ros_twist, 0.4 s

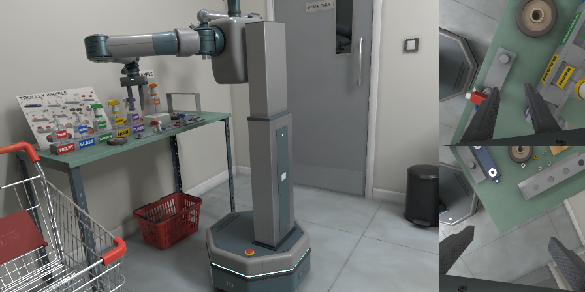R 512 -328 1217, 0 0 -100, 79 -61 0, 125. L 496 302 990, 0 1 -100, 85 53 1, 42. Base. Camera -887 1410 1222, 59 -76 -26, -80 -60 -8

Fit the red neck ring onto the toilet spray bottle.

right_twist: {linear: {x: 0.000, y: -0.002, z: -0.001}, angular: {x: 0.00, y: 0.00, z: 0.00}}
right_gripper: {position: 0.125}
left_twist: {linear: {x: -0.038, y: -0.256, z: -0.062}, angular: {x: 0.00, y: 0.01, z: 0.00}}
left_gripper: {position: 0.046}
cmd_vel: {linear: {x: 0.000, y: 0.000}, angular: {z: 0.000}}
